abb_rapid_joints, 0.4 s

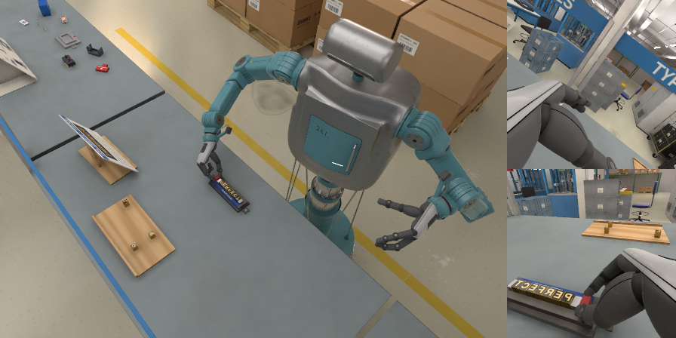R joints -27 52 12 115 77 -32 24, 382 -324 39, 14 66 -73, 98 -21 0, 6, tips 16 31 124, 16 60 125, 6 45 65. L joints 1 52 36 139 78 -61 88, 417 281 384, 39 -89 -25, -90 -42 8, 96, tips 15 12 123, 21 -106 124, 4 -106 125. Torso joints 357. Base. Camera 1039 290 1251, -51 -34 -79, -59 80 3
T_ROB_R: MoveAbsJ [-27.2,52.0,11.5,115.0,76.5,-32.3,24.0], vmax, fine, tool0;
T_ROB_R: g_MoveTo 6.1;
T_ROB_R: Set_thumb [15.6,31.3,124.2];
T_ROB_R: Set_index [15.6,59.8,125.4];
T_ROB_R: Set_middle [6.4,45.0,65.0];
T_ROB_L: MoveAbsJ [1.5,52.5,36.0,138.7,78.3,-61.0,87.7], vmax, fine, tool0;
T_ROB_L: g_MoveTo 96.0;
T_ROB_L: Set_thumb [15.1,11.9,123.1];
T_ROB_L: Set_index [21.2,-105.6,124.3];
T_ROB_L: Set_middle [4.1,-106.1,125.3];
Set_torso [357.0];
Set_base [0.0,0.0,0.0];

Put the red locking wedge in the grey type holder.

T_ROB_R: MoveAbsJ [-27.0,52.2,11.6,115.8,73.3,-33.4,27.1], vmax, fine, tool0;
T_ROB_R: g_MoveTo 7.3;
T_ROB_R: Set_thumb [15.7,30.1,124.3];
T_ROB_R: Set_index [15.7,61.0,125.5];
T_ROB_R: Set_middle [6.3,45.0,64.8];
